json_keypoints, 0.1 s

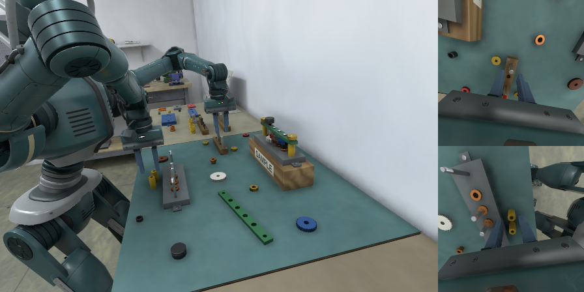R 255 3 72, 1 0 -100, -93 -38 -1, 33. L 434 268 98, 0 0 -100, -93 -38 0, 26. Base. Camera 595 -593 384, -19 91 -37, 98 17 -8
{"right": {"points": [253.9, 3.6, 191.6, 279.3, 13.3, 71.7, 230.1, -6.7, 71.5]}, "left": {"points": [434.4, 268.3, 218.3, 413.1, 259.8, 98.3, 455.5, 277.1, 98.3]}, "base": [0.0, 0.0, 0.000]}

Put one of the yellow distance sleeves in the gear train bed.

{"right": {"points": [253.5, 3.8, 186.6, 278.6, 13.9, 66.7, 229.4, -6.0, 66.5]}, "left": {"points": [434.5, 267.6, 218.8, 413.2, 259.3, 98.7, 455.6, 276.6, 98.8]}, "base": [0.1, 0.1, 0.000]}
